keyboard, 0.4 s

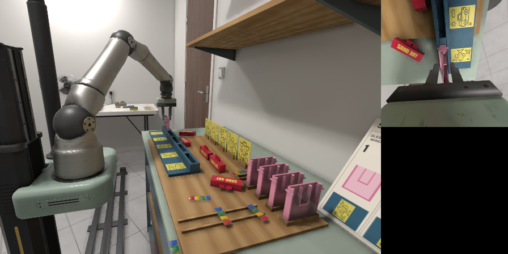R -138 251 1141, 0 100 0, -95 0 -32, 29. Base. Camera 364, 1 26 97, 100 -3 0

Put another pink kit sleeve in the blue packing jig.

> r31
